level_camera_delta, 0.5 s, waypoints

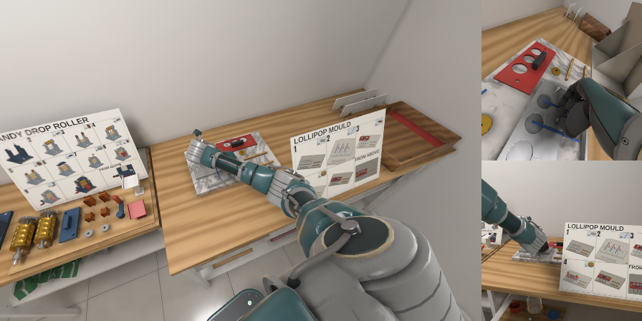R -65 672 508, -6 98 17, 94 0 34, 0, tips 18 37 106, 19 51 108, 7 45 65, -10 42 58, -22 41 52. Base. Head -34 51. Camera 700, 0 78 63, 100 0 0

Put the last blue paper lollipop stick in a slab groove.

R500500500500500500507t500493500i499511500m499499508r500498506l500499503 B500500500
